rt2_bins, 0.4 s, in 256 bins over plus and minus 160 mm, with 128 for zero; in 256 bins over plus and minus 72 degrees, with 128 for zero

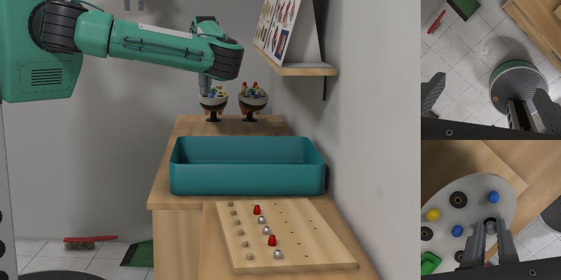R 587 -86 165, 0 0 -100, -95 -30 0, 15. L 552 373 437, 0 0 -100, 0 -100 0, 110. Base. Camera -349 -1545 431, 53 81 -24, 84 -55 0

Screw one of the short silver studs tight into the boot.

0 128 128 128 127 128 107 255 128 128 128 128 128 128 0 128 128 128
